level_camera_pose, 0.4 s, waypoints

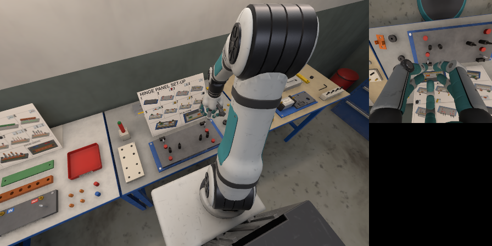R 134 676 526, 0 100 0, -81 0 58, 30, tips 0 -23 146, 22 -7 146, 13 19 146, -14 19 146, -21 -7 146. Base. Head -23 55. Camera 918, 0 82 57, 100 0 0
R534669382500600500419500558030t500500500i500500500m500500500r500500500l500500500 B500500500 E500500

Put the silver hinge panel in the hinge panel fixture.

R533669382500600500419500558031r500501500 B575498500 E501499
